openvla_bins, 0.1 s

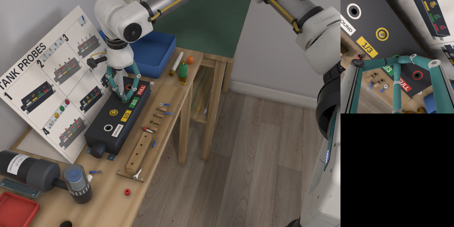R -145 -52 955, -1 68 74, -4 -74 67, 0, tips 0 -5 198, 7 4 199, -6 3 199. Base. Camera 741, 1 -68 -73

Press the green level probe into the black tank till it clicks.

128 129 129 128 128 128 15 128 128 128 128 128 128 128 128 128 128 128 128
